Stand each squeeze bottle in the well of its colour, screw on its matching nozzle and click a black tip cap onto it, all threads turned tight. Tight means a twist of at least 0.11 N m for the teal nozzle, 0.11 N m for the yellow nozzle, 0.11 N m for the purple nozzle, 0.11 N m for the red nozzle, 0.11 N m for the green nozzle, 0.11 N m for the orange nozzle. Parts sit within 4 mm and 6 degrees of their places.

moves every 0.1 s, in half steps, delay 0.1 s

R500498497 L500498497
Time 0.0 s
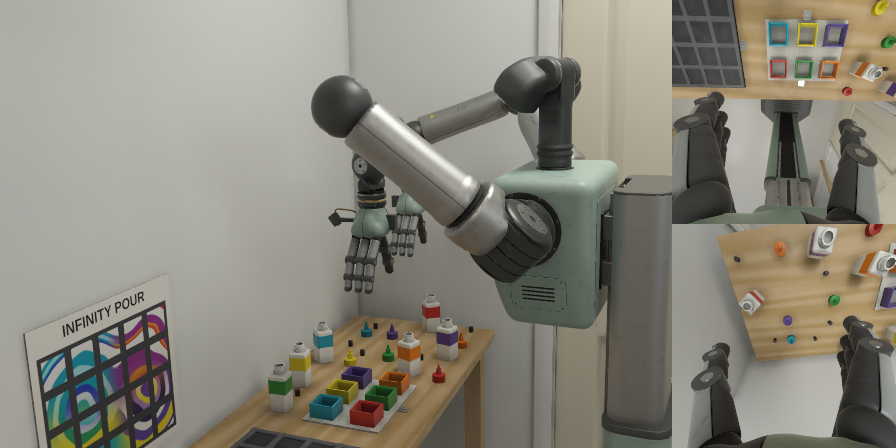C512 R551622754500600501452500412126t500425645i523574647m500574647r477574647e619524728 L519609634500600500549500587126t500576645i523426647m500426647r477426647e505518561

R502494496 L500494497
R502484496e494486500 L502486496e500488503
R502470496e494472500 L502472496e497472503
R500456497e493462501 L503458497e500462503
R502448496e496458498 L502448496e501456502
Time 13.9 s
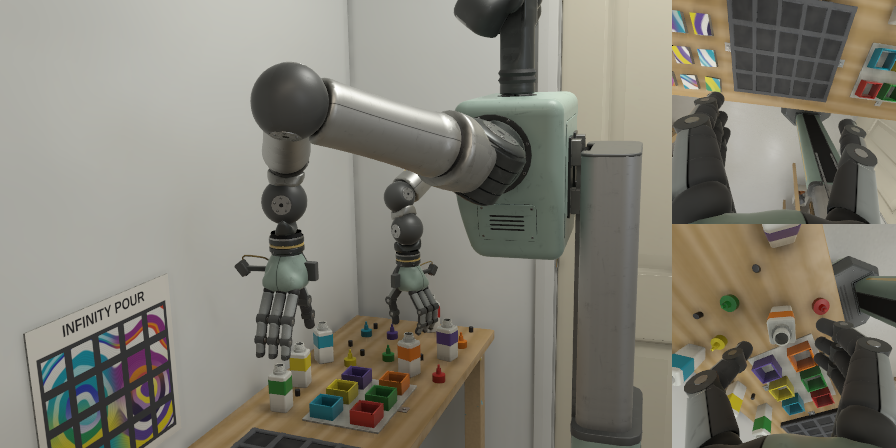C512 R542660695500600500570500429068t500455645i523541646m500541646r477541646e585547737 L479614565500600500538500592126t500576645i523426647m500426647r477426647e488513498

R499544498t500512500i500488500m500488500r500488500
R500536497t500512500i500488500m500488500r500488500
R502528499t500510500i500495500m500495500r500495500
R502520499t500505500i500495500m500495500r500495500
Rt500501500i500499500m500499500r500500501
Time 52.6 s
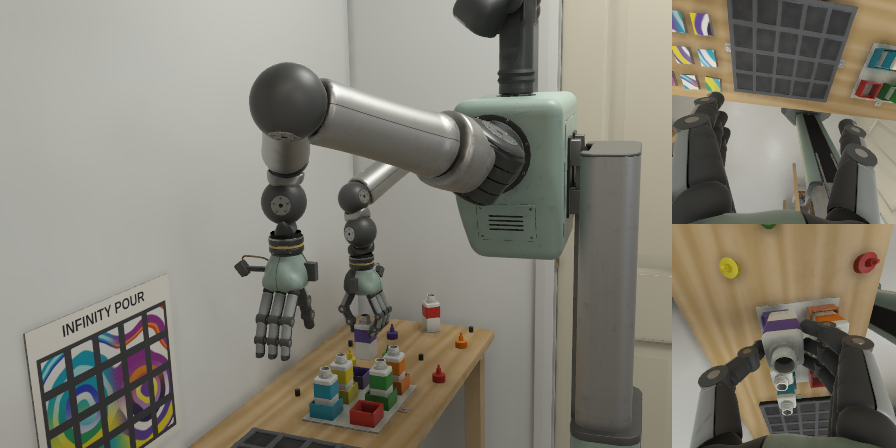C512 R510655681501600500589500454038t500472644i523527646m500527646r477526646e556550726 L479615565500600500538500592126t500576645i523426647m500426647r477426647e488512498

R484512488t500509498
R499502498t500508498r500498500
hold
hold
R500498500
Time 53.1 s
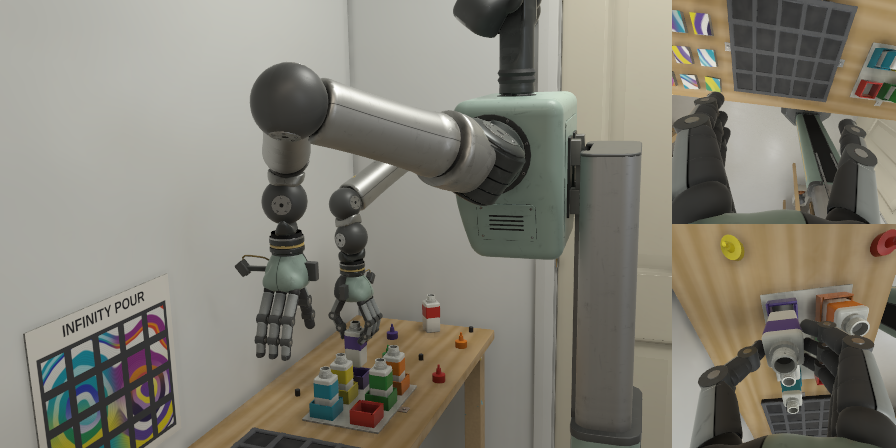C512 R508657680499600500589501454038t500472644i523527646m500527646r477526646e554551724 L479614565500600500538500592126t500576645i523426647m500426647r477426647e488512497

hold
hold
hold
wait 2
R504498502
hold
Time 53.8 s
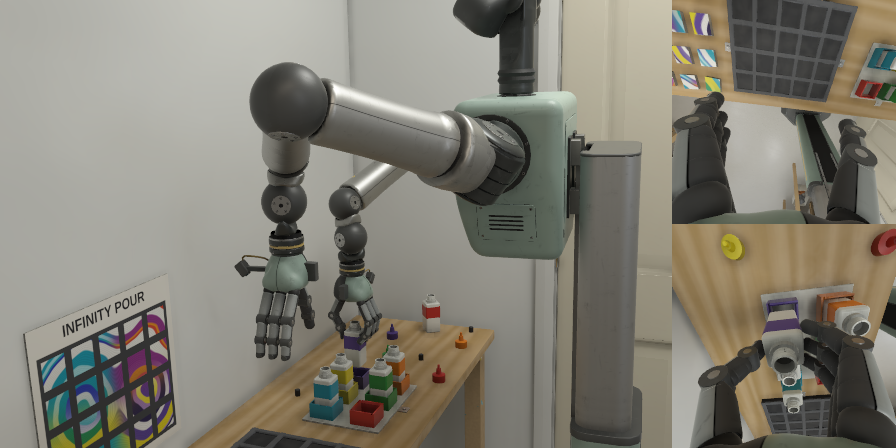C512 R507657680499600500589501454038t500472645i523527646m500527646r477526646e554551725 L479615565500600500538500592126t500576645i523426647m500426647r477426647e488512498

hold
hold
R504506502500498497500
R504512502
R504518502
R504522502
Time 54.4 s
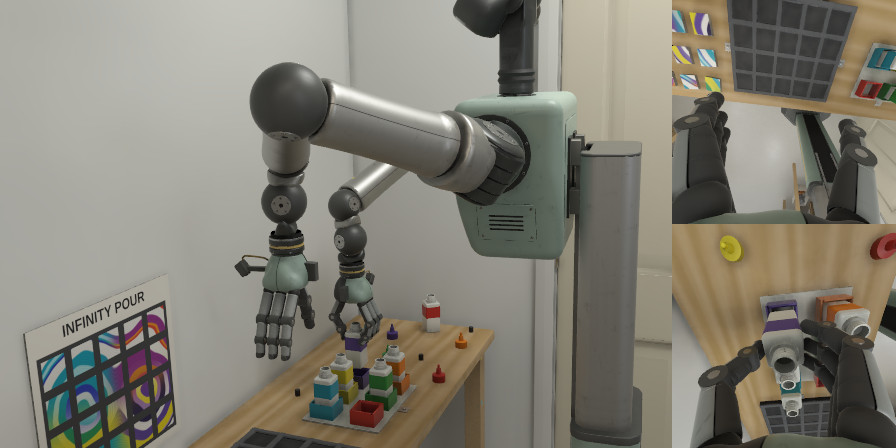C512 R508659680501600500589499455038t500472645i523527646m500527646r477526646e554552724 L479615565500600500538500592126t500576645i523426647m500426647r477426647e488512498

R503526500
R503528500
R503530500
R503534500
R502526499e489510491
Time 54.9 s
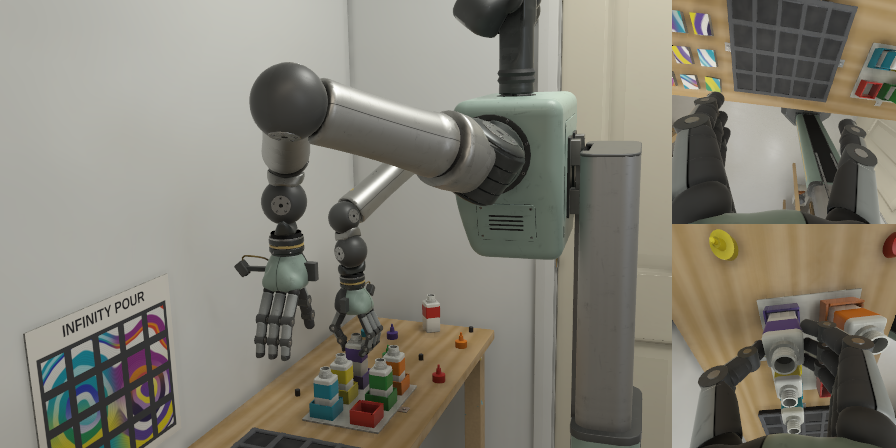C512 R508667680501600500589499455038t500472644i523527646m500527646r477526646e553557723 L479615565500600500538500592126t500576645i523426647m500426647r477426647e488512498

R503516500
R503506500
hold
Rt500509498m500493499r500497500
Rt500511497i500494499
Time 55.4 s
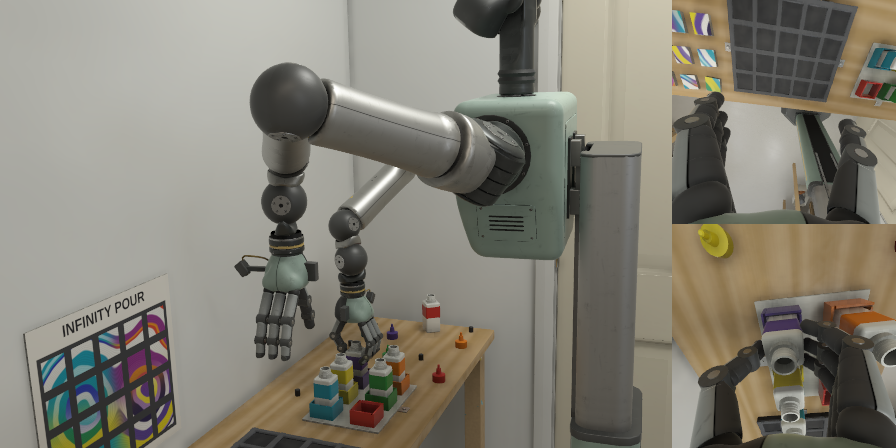C512 R508670680501600500589500455037t500472644i523527646m500527646r477525646e552557722 L479615565500600500538500592126t500576645i523426647m500426647r477426647e488513498

Rm500492498r500496499
hold
R503498500m500493498r500497499
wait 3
R502500499500502500500t500509498i500495499m500494499
R502502499t500504499i500498500m500497500r500499500
Rt500499500i500501500m500501500r500501500
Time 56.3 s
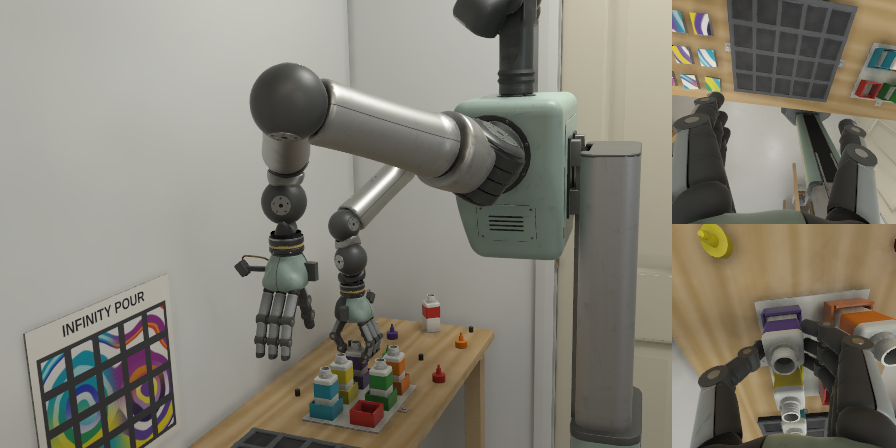C512 R508670680501600500589499454038t500472644i523527646m500528646r477525646e552557722 L479614565500600500538500592126t500576645i523426647m500426647r477426647e488513498

R503500500500498500500
Rt500499500i500501500m500501500r500501500
Rt500499500i500501500m500501500r500501500
R502496499t500498500i500503500m500502500r500503500
R503488500t500493500i500506500m500506500r500508500
R501470502t500489500i500509500m500509500r500512500
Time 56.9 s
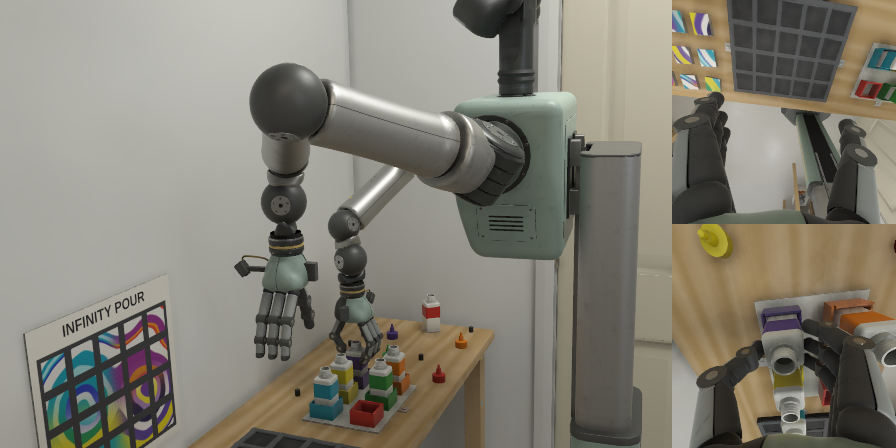C512 R508669680501600500589499455042t500470644i523529647m500530646r477528646e552557722 L479615565500600500538500592126t500576645i523426647m500426647r477426647e488513498

R504454505t500488500i500511500m500512500r500513500
R510448515500502500500t500487500i500512500m500512500r500512500
R521452530500504500500t500490500i500510500m500510500r500509500
R534458555500510500500m500506500r500506500
R550464576500516500500
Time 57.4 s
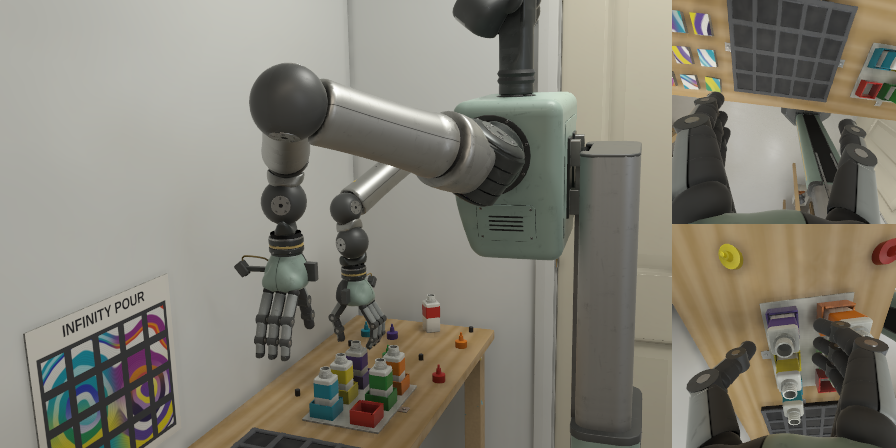C512 R510658685501600500588500453072t500455645i523544647m500545647r477544646e560550728 L479615565500600500538500592126t500576645i523426647m500426647r477426647e488513497

R559470592500522500500m500501500
R563476597500528500500e597474538
R562480599500532500500
R564484601500534500500
R562490599502534499500
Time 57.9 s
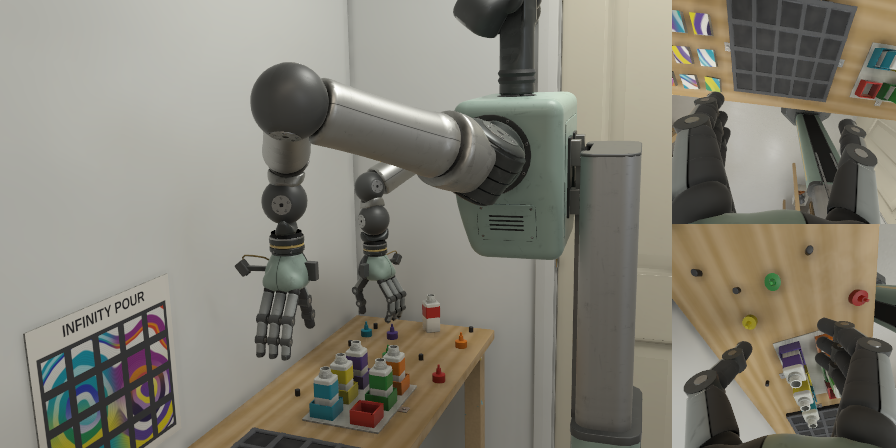C512 R526651710500600500574500433075t500453645i523546647m500546647r477546646e587545738 L479614565500600500538500592126t500576645i523426647m500426647r477426647e488513498

R565492602502536499500
R564494601500536500500
R564498601501536502500
R564502601503534500500
R567504601502534499500
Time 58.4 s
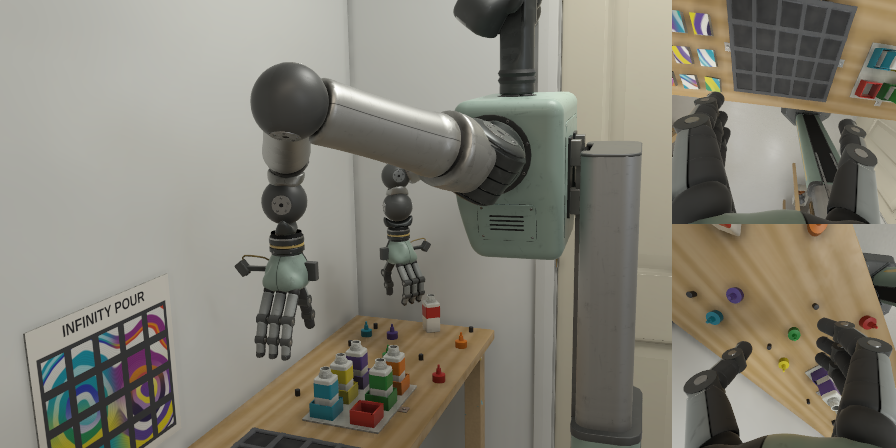C512 R543650738500600500547500412075t500453645i523546647m500546647r477546646e610544739 L479614565500600500538500592126t500576645i523426647m500426647r477426647e488513498

R563508597500532500500
R561510598501528502500
R556514589501522502500
R549516574500518500500
R534516555502512499500
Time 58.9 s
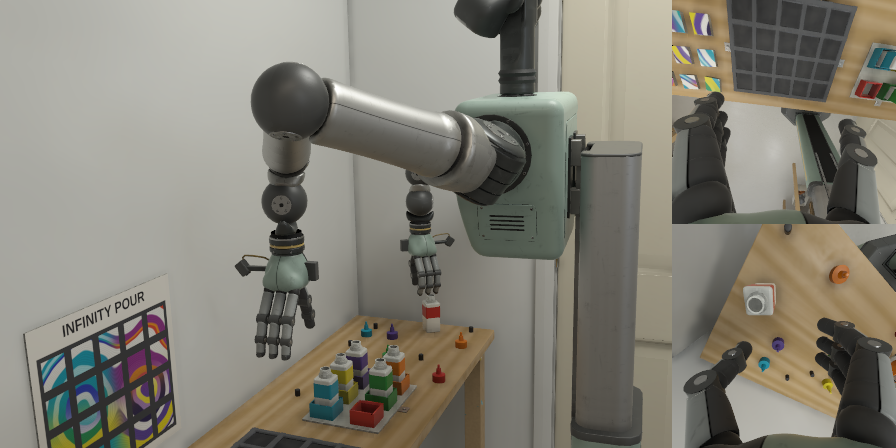C512 R559654765500600499523499403075t500453645i523546647m500546647r477546646e617545738 L479614565500600500538500592126t500576645i523426647m500426647r477426647e488513498

R523514536503506500500
R512506516
hold
hold
hold
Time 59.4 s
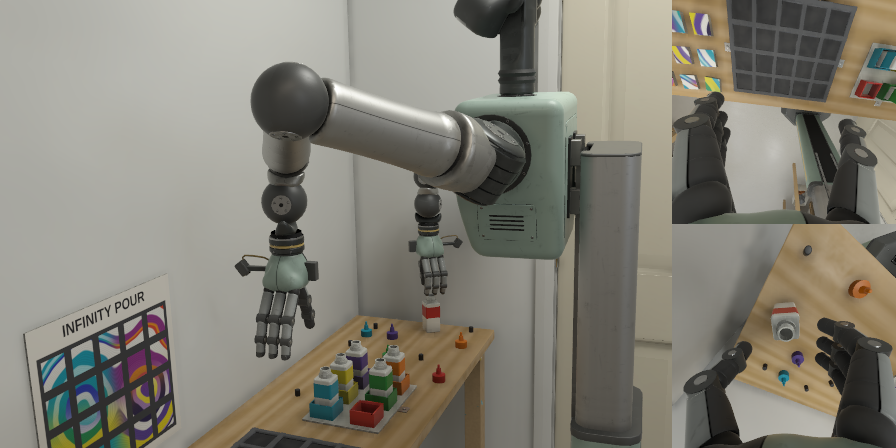C512 R564656772500600500519500402076t500453645i523546647m500546647r477546646e617546738 L479614565500600500538500592126t500576645i523426647m500426647r477426647e488513498

R500498497
hold
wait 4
R500496494
hold
hold
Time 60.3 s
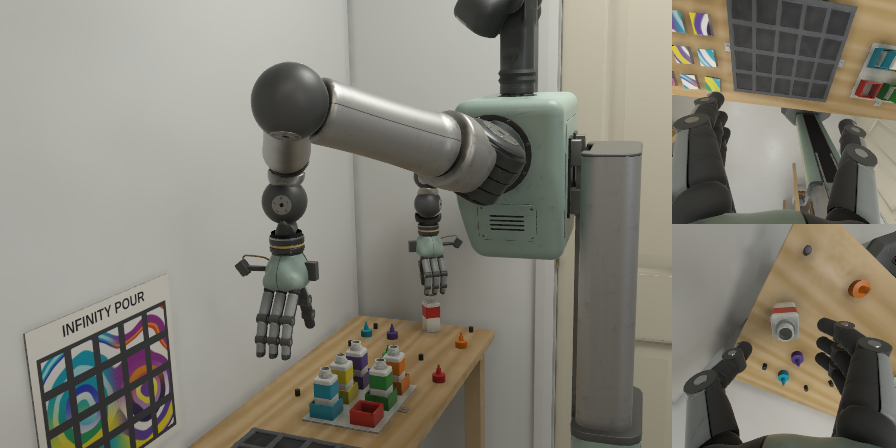C512 R563656771500600500519500402076t500453645i523546647m500546647r477546646e617546738 L479614565500600500538500592126t500576645i523426647m500426647r477426647e488513498

hold
R505516496t500504500i500497500m500496500r500496500e487498503
R506534495t500508500i500493500m500493500r500493500
R503542495t500511500i500490500m500490500r500490500
R505544493t500512500i500488500m500489500r500488500
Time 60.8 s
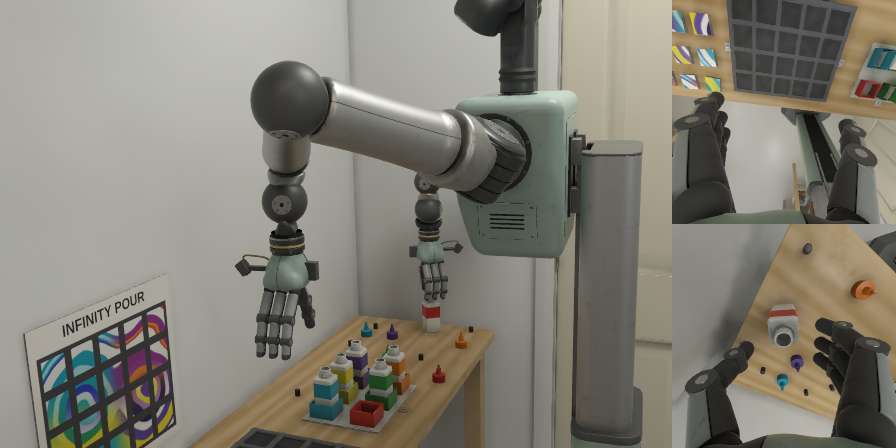C512 R564663771500600500519500402064t500458645i523540647m500540647r477540646e614546738 L479614565500600500538500592126t500576645i523426647m500426647r477426647e488512498

R503538495t500512500i500488500m500488500r500488500
R503528497500500500500t500511500i500488500m500488500r500488500
R503520497t500502500i500499500m500499500r500499500
R502514496t500510498i500495499m500495499r500495499
R503508497t500502500i500498500m500498500r500498500
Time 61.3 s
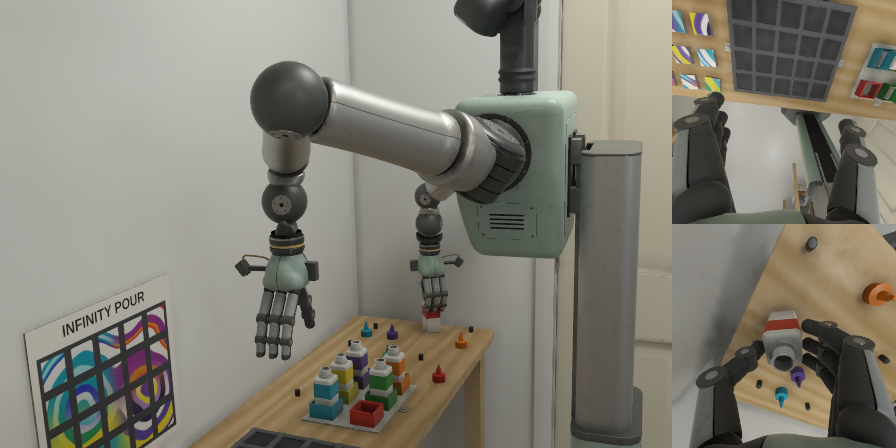C512 R564671771500600500519500402042t500469645i523529647m500530647r477529646e611549738 L479614565500600500538500592126t500576645i523426647m500426647r477426647e488512498

Rt500504500i500495500m500495500r500496500
Rt500504500i500497500m500498500r500498500
Rt500512497i500494499m500495499r500495499
Rt500518495i500492498m500492498r500492498
Rt500516495i500493498m500493498r500493498
R500498497i500491498m500491498r500491498
Rt500514496i500492498m500492498r500492498
R499496496t500512496
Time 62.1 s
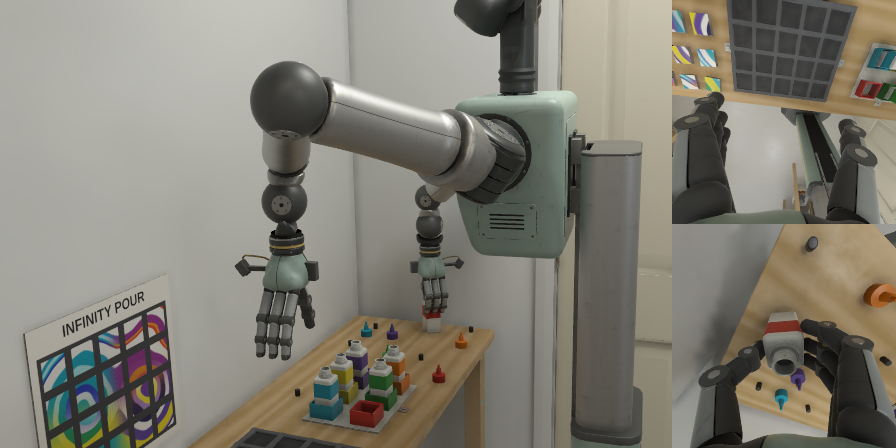C512 R564671771500600500519500402037t500473644i523527647m500527646r477527646e610549738 L479614565500600500538500592126t500576645i523426647m500426647r477426647e488512498

R498480489t500512497m500493499r500493499
R492462475
R482454449500504500500t500512497i500493499
R472454421500506500500
R466454403500508500500
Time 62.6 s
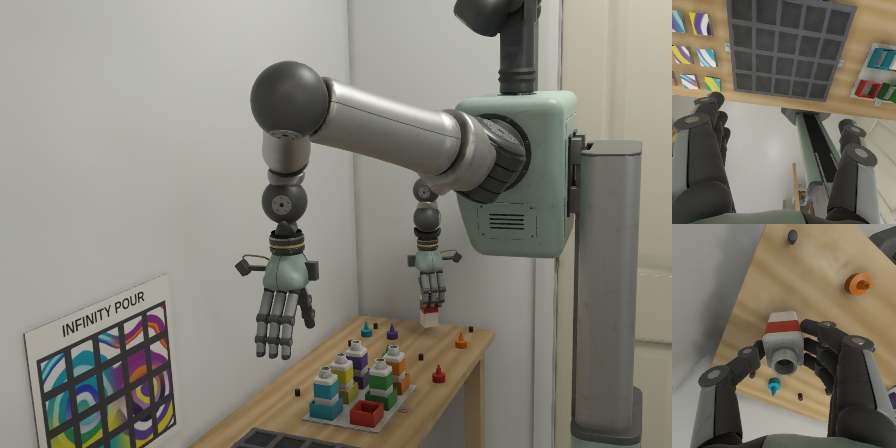C512 R560663761500600500517500401037t500472645i523527647m500527647r477527647e616546738 L479614565500600500538500592126t500576645i523426647m500426647r477426647e488512498

R461452391500510500500t500511497
R458450388499512498500i500494498m500494498r500494498
R458452388499514498500
R457454386500514500500r500494499e464492507
R458456388500516500500m500494499e451490508
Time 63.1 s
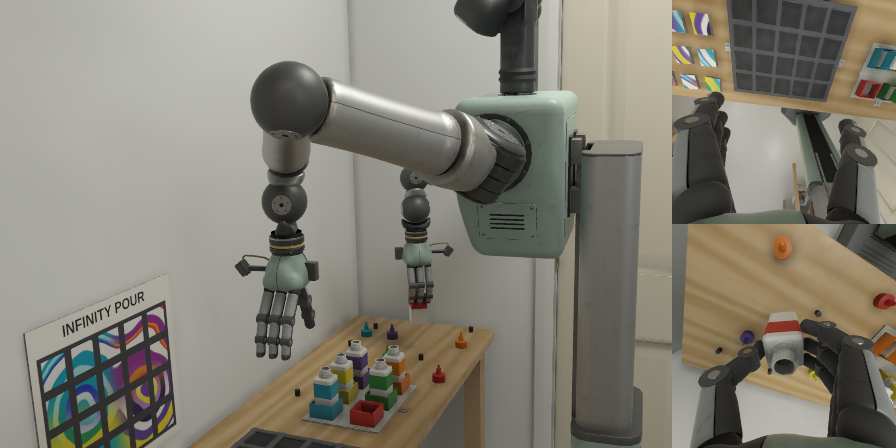C512 R549650731500600501505501400037t500472645i523527646m500527646r477527646e614544738 L479615565500600500538500592126t500576645i523426647m500426647r477426647e488512498

R458456388499516498500e438490508
R459460385499516498500t500512497i500493499e426494506
R459462385499518498500e412492502
R459464382499518498500e395492495
R457468384498518501500t500511497e386480488
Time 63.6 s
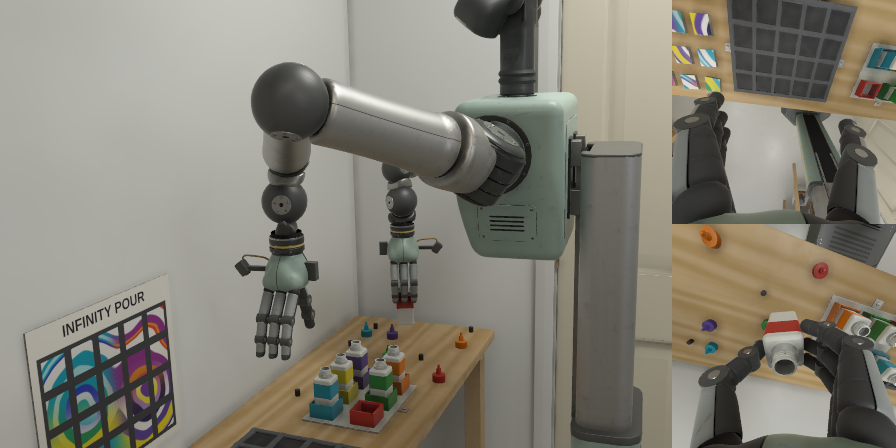C512 R537639700500600500490501401037t500472645i523527647m500527647r477527647e592542739 L479614565500600500538500592126t500576645i523426647m500426647r477426647e488513498

R457472384498518501500e376464476 Le497496505
R459474385500518500500e367460462
R460478384499518498500e369468450
R457482381499518498500e366468431
R457490381500516500500e371478419
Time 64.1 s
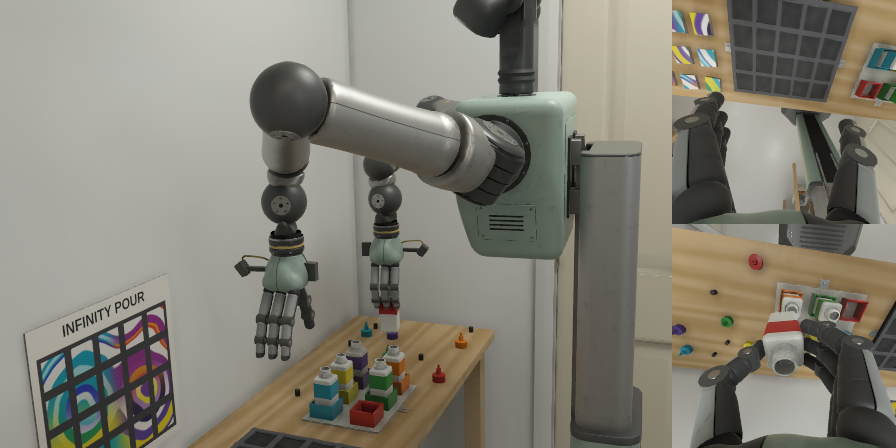C512 R527634671500600500475500403037t500472645i523527647m500527647r477527647e564535731 L479614565500600500538500592126t500576645i523426647m500426647r477426647e488512498

R459502382500516500500t500510498i500494499e385498417
R459516385498516501500e399518411
R461538391498514501500e410536409
R467556404498512501500e428550414
R475574426498510501500e450560430 Le500504500
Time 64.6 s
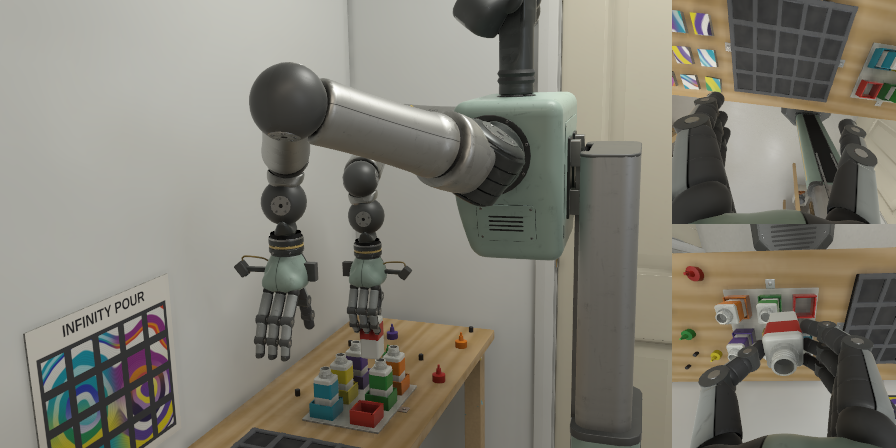C512 R514641638500600501461501408037t500472645i523527647m500527647r477527647e530538701 L479615565500600500538500592126t500576645i523426647m500426647r477426647e488512498

R486582454498508501500e471566451
R494568478e488550474
R502552493498502501500t500510498i500495499m500495499r500495499
R501526502
R503508503
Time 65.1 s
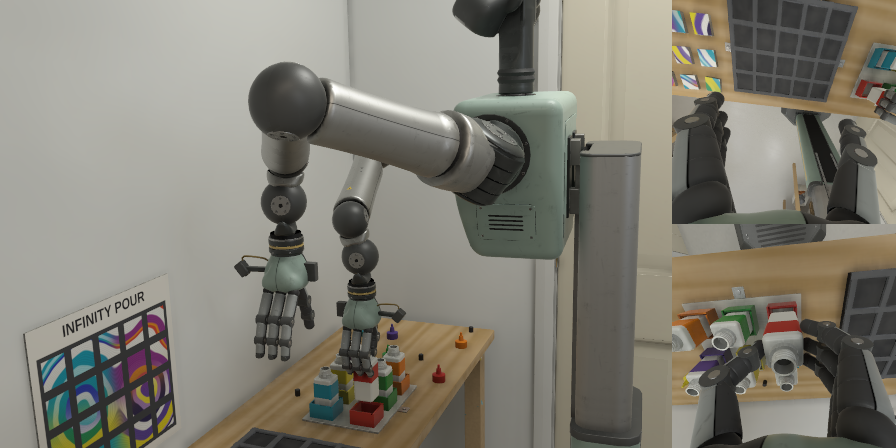C512 R511657631500600500457500410038t500472645i523527647m500527647r477527647e525550693 L479615565500600500538500592126t500576645i523426647m500426647r477426647e488512498

hold
hold
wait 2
Rt500509498m500496499
R503498500
hold
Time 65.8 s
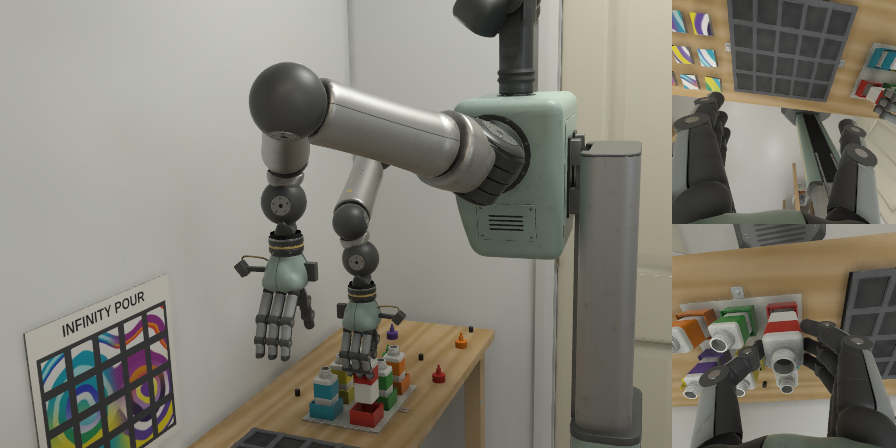C512 R511657631500600500457500410038t500472645i523527647m500527647r477527647e526550694 L479615565500600500538500592126t500576645i523426647m500426647r477426647e488512498

Rr500496499
R503498503
R504498505
hold
hold
hold
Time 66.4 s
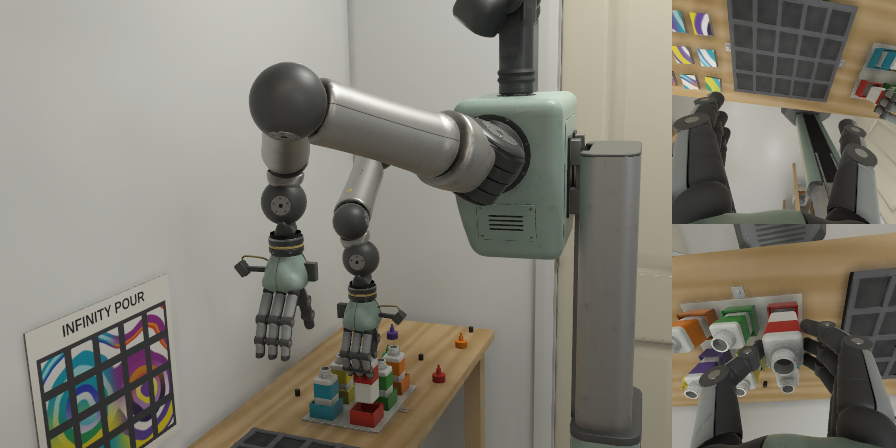C512 R512657632500600500457500410038t500472645i523527647m500527647r477527647e526550694 L479615565500600500538500592126t500576645i523426647m500426647r477426647e488512498

R503504503
R501510504
R501516504
R501518504
R503522503
R503528500
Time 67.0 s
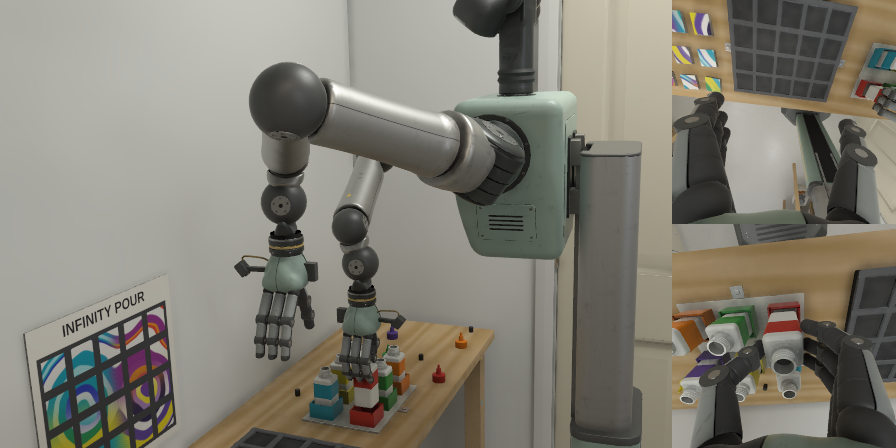C512 R511661633500600500457500410038t500472645i523527647m500527647r477527647e526553694 L479615565500600500538500592126t500576645i523426647m500426647r477426647e488512498

R503532500
R504534502
R503526500
R503518500
hold
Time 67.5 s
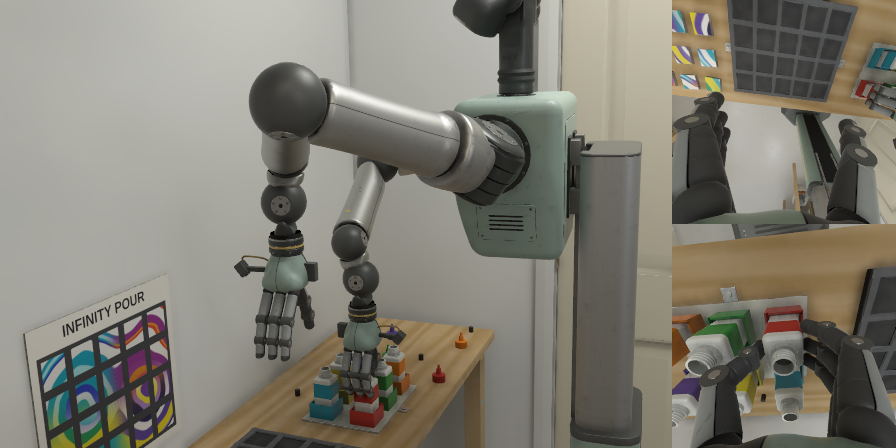C512 R511669632500600500457500410038t500472645i523527647m500527647r477527647e527559693 L479615565500600500538500592126t500576645i523426647m500426647r477426647e488512498

hold
hold
hold
R503500503500502500500t500505499i500498500m500498500r500498500
R503500503500504500500t500501500i500499500m500500501r500500501
R504500502500502500500t500499500i500501500m500501500r500501500
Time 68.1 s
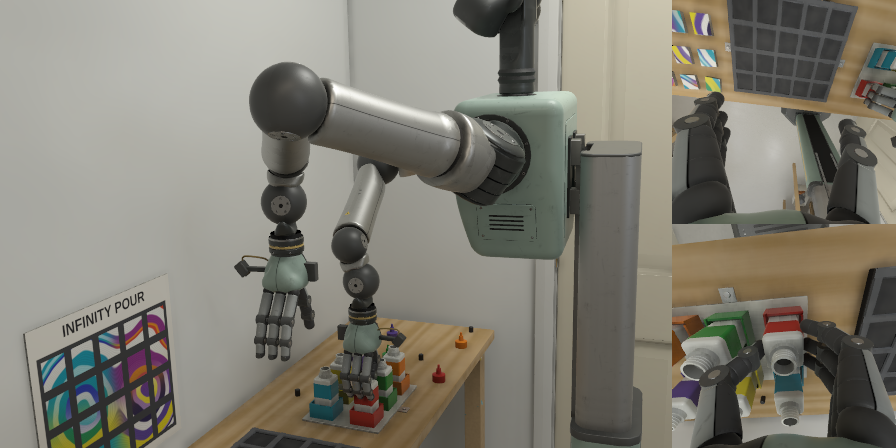C512 R511670632500600500456500410038t500472645i523527647m500528647r477527647e527559693 L479615565500600500538500592126t500576645i523426647m500426647r477426647e488512498

R504500502500498500500
Rt500499500i500501500m500501499r500501499
R501498502t500498500i500501500m500501500
R501494502t500494500i500505500m500505500r500505500
R503488500t500491500i500509500m500508500r500508500
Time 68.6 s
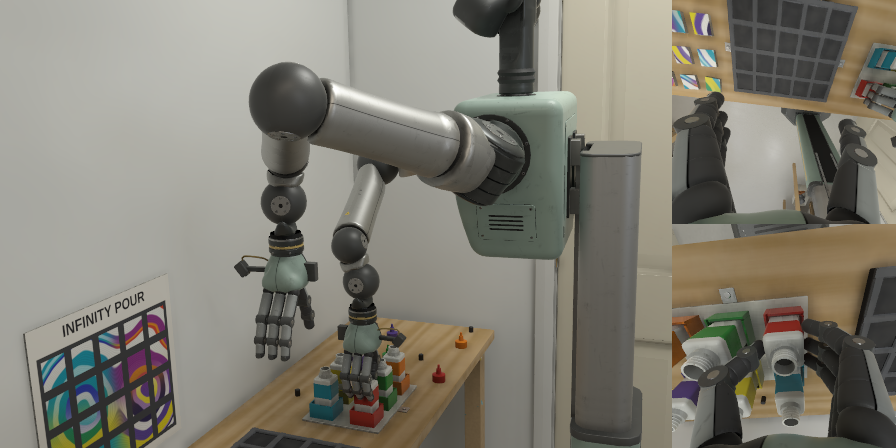C512 R511670632500600500457500410042t500470645i523529647m500530647r477529646e527559693 L479615565500600500538500592126t500576645i523426647m500426647r477426647e488512498

R504470502t500490500i500510500m500510500r500510500
R504452502m500507500r500507500e497464508
R508436509e500454516
R518428521m500501500e511452531
R541434544e529454554
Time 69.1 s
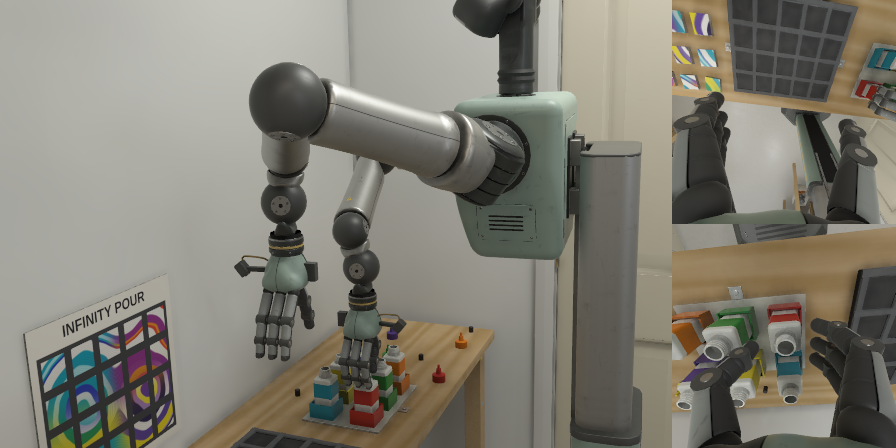C512 R512660633500600500457500410061t500460645i523539647m500539647r477538647e526552695 L479615565500600500538500592126t500576645i523426647m500426647r477426647e488512498

R562450568500502500500e547460573
R576472582e562474581
R582486588500502500500
R582500588502502499500
R580512587502504499500
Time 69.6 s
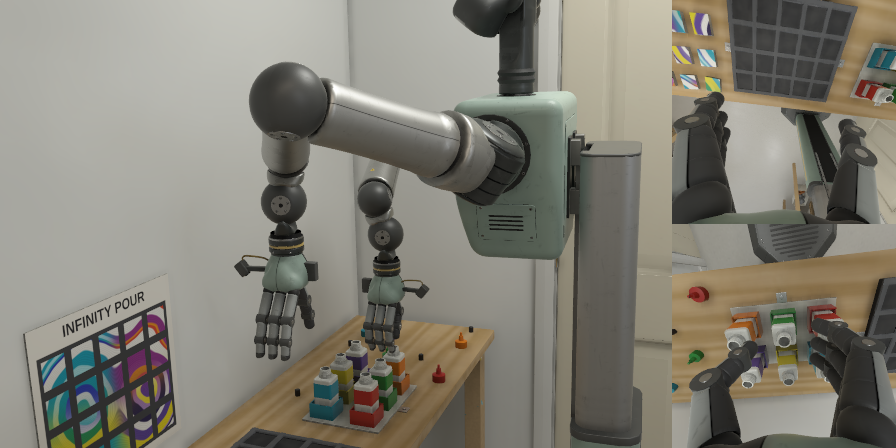C512 R530649653500600500455500411062t500460645i523539647m500539647r477539647e546543719 L479614565500600500538500592126t500576645i523426647m500426647r477426647e488512498

R581524584e604510571
R579534582500502500500e624526567
R574546579500502500500e637540561
R569558573500502500500e636548541
R554568556500502500500e605542523
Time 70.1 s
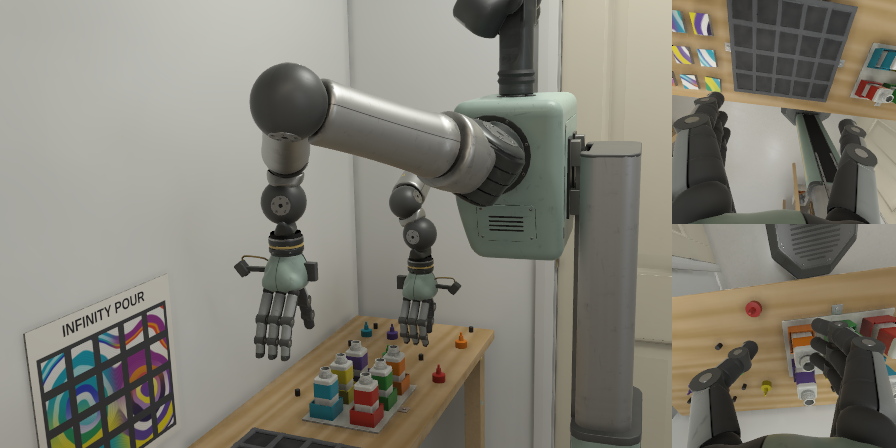C512 R550658675500600500453500412062t500460645i523539647m500539647r477539647e579551736 L479614565500600500538500592126t500576645i523426647m500426647r477426647e488513497

R537572539
R518562521
R508542506
R503522500
hold
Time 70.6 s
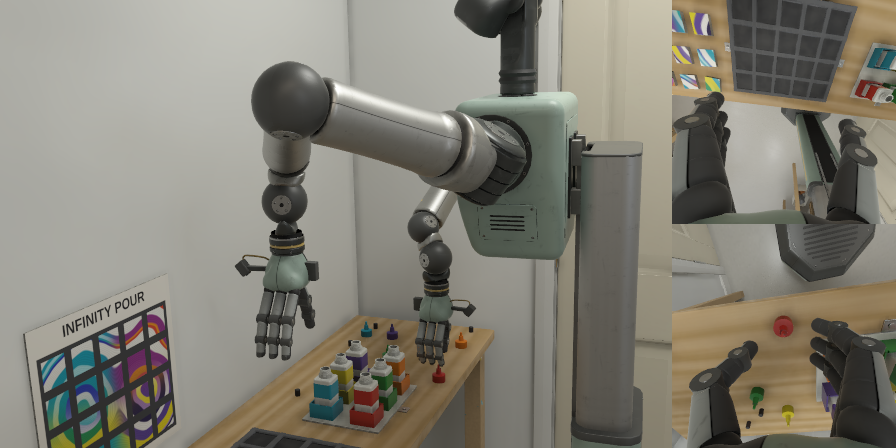C512 R557674683500600500452500412062t500460645i523539647m500539647r477539647e588558736 L479615565500600500538500592126t500576645i523426647m500426647r477426647e488512498

hold
hold
hold
R502500499
hold
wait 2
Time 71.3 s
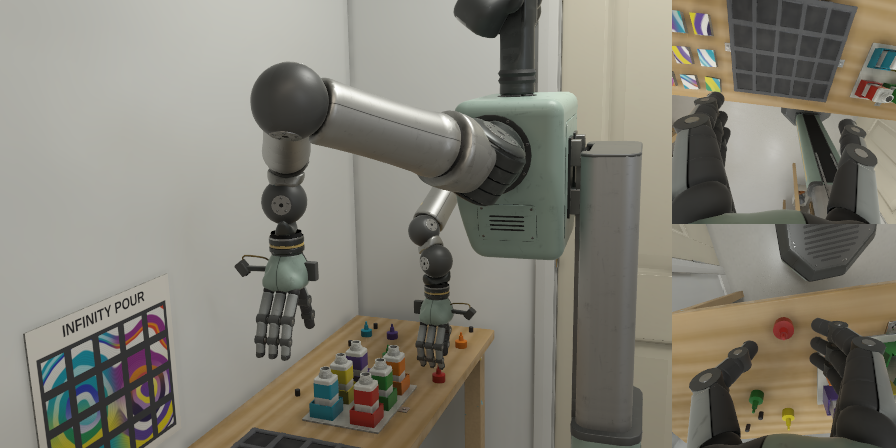C512 R557674683500600500453500412062t500460645i523539647m500539647r477539647e588558736 L479615565500600500538500592126t500576645i523426647m500426647r477426647e488512498

hold
R502498499
hold
R500498497
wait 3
R503520500t500504500i500496500m500496500r500497500
R503540500t500507500i500493500m500493500r500493500
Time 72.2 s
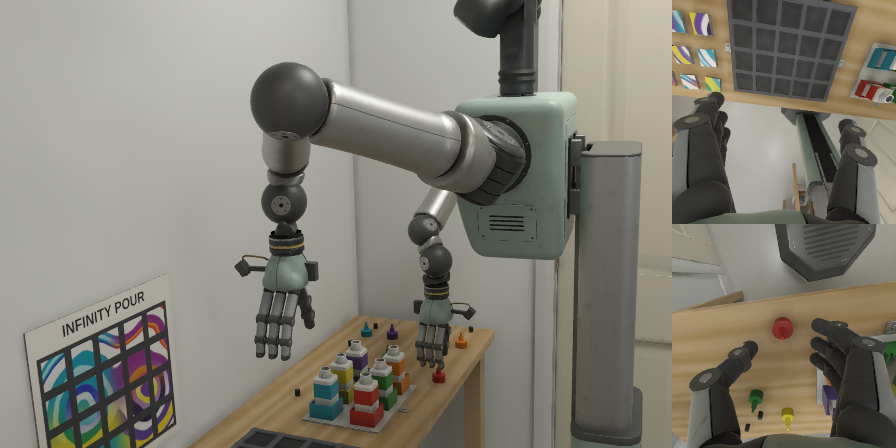C512 R557674683500600500453500412062t500460645i523539647m500539647r477539647e587559736 L479614565500600500538500592126t500576645i523426647m500426647r477426647e488512498

R500544500t500510500i500490500m500490500r500490500
R500538500t500512500i500488500m500489500r500488500e502530493
R502530499t500512500i500488500m500488500r500488500e506526495
R503518500501502502500t500513500i500488500m500488500r500488500
R502508499t500502499i500498499m500499499r500499499
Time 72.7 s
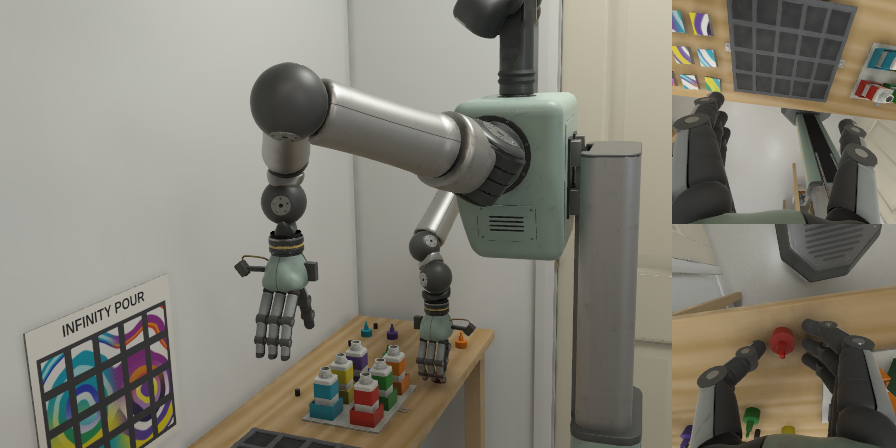C512 R557685683500600500452500412035t500473645i523525647m500525647r477525647e587566734 L479614565500600500538500592126t500576645i523426647m500426647r477426647e488513498

R502502499t500506498i500496499m500497499r500497499
Rt500507497i500496498m500496498r500498499
Rt500509497r500496499
Rt500507498m500494499
hold
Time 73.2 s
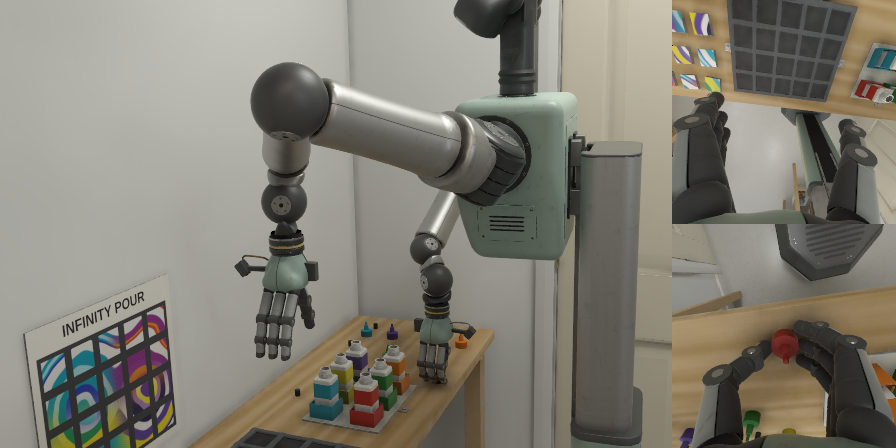C512 R557686683500600500452500412028t500478644i523518645m500524646r477520646e587566734 L479615565500600500538500592126t500576645i523426647m500426647r477426647e488513498

Rt500505499m500493499
Ri500499500m500492498r500499500
hold
hold
R498476494500496500500
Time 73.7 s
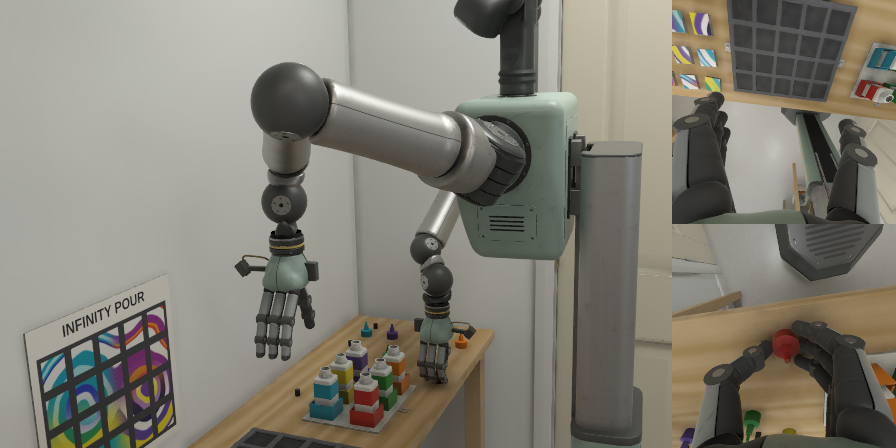C512 R557686683500600500452500412027t500479644i523517645m500524647r477518645e587566734 L479615565500600500538500592126t500576645i523426647m500426647r477426647e488513498

R490452485500488500500
R472436468500462500500
R457430450500434500500
R447432442500416500500e405474479
R446436441500404500500
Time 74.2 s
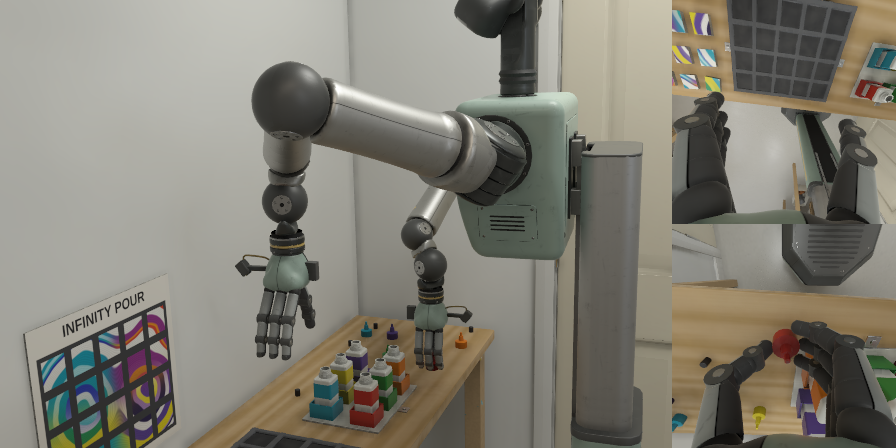C512 R550671675499600500486500401027t500479644i523517645m500524647r477518645e574560732 L479614565500600500538500592126t500576645i523426647m500426647r477426647e488512498

R450444443502400499500
R453448443500400500500
R454454444500402500500e415472457
R452458444500400500500e416468451
R450462443500400500500e420466448
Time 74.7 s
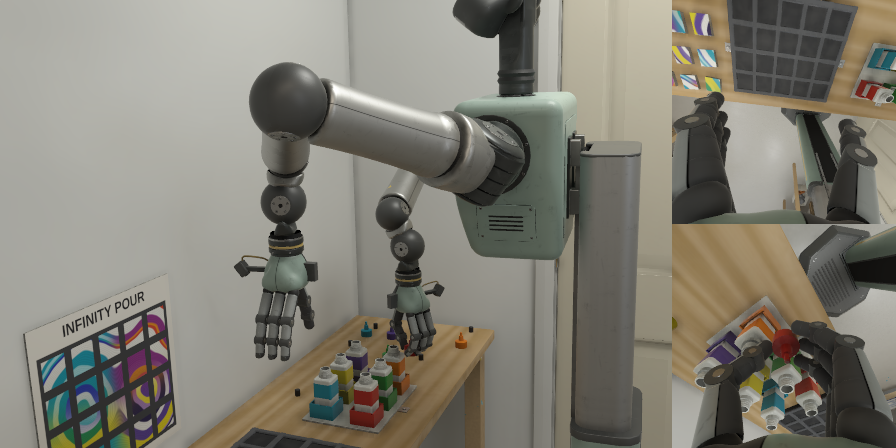C512 R536657660500600500572500430027t500479644i523517645m500524647r477518645e550553722 L479614565500600500538500592126t500576645i523426647m500426647r477426647e488512498

R448464440500400500500
R444468435498402501500
R441474432498402501500
R438486429500408500500
R440498431500422500500e440484422
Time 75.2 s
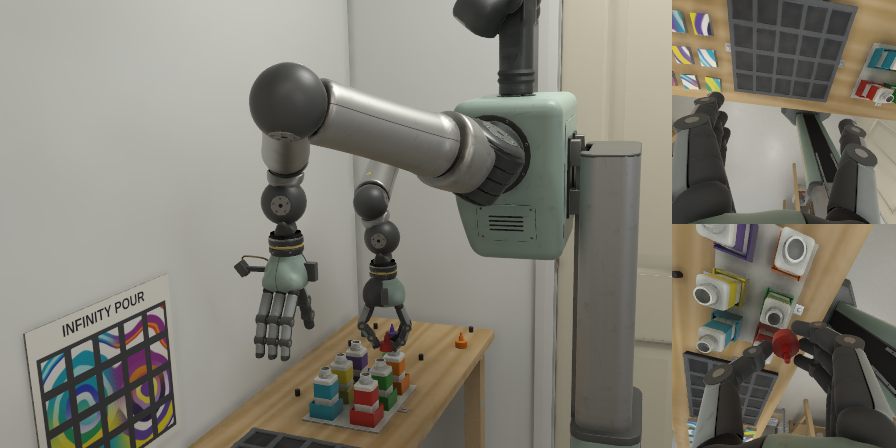C512 R520649642500600500599500515027t500479644i523517645m500524647r477518645e532546704 L479615565500600500538500592126t500576645i523426647m500426647r477426647e488512498

R454512447498446501500e461500443
R470520465498468501500e476508460
R488516484498486501500e490510482
R499504498498496501500
hold
